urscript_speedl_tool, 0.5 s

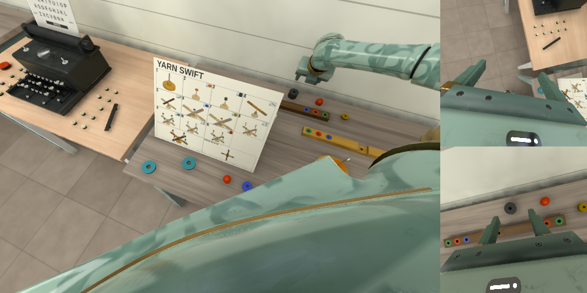R 340 501 562, 18 87 46, 93 0 -37, 60. L -501 305 134, -35 86 36, 73 1 69, 110. Base. Camera 638, 0 88 47, 100 0 0

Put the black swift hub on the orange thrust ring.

speedl(in_tool([-0.010, -0.030, 0.155, -0.01, 0.01, 0.02]), a=5) # right
rq_move(117) # right
speedl(in_tool([0.000, 0.000, 0.000, 0.00, 0.00, 0.00]), a=5) # left
rq_move(0) # left
set_base([0.000, 0.000, 0.000])
